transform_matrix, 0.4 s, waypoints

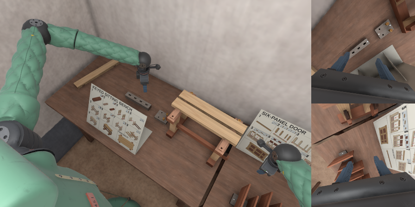R 763 -388 284, 14 0 -99, 99 1 14, 63. L 723 373 244, 0 0 -100, -66 -75 0, 78. Base. Camera 234 -222 1193, 38 40 -83, 71 -70 -1
right matrix: -0.006 0.990 0.138 0.763 1.000 0.005 0.005 -0.388 0.004 0.138 -0.990 0.284; gripper: 0.063
left matrix: 0.754 -0.657 -0.002 0.723 -0.657 -0.754 -0.002 0.373 0.000 0.003 -1.000 0.244; gripper: 0.078
base: 0.000 0.000 0.000

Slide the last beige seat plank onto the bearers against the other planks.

right matrix: -0.006 0.991 0.137 0.763 1.000 0.005 0.004 -0.388 0.003 0.137 -0.991 0.283
left matrix: 0.867 -0.498 0.000 0.705 -0.498 -0.867 -0.001 0.517 0.001 0.001 -1.000 0.191
